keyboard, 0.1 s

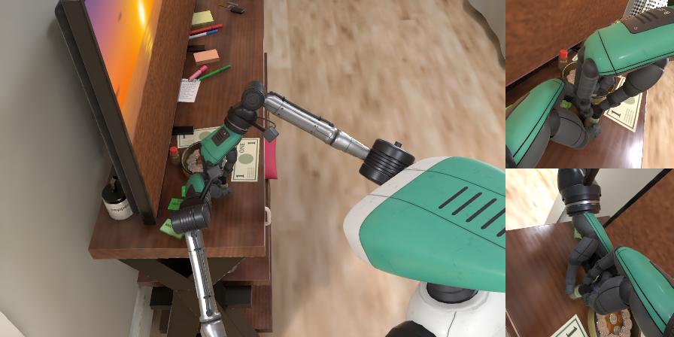R -119 863 765, -1 100 0, -87 -1 -50, 2, tips 7 34 124, 19 59 126, 6 45 70, -10 42 61, -22 41 56. L -120 893 763, 56 66 51, 67 0 -74, 15, tips 15 -32 124, 23 -62 125, 5 -62 125, -10 -43 56, -22 -41 51. Camera 916, -4 74 68, 100 5 0

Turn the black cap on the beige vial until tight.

R> x2 thumb -1 -7 2 index -2 7 2 L> x15
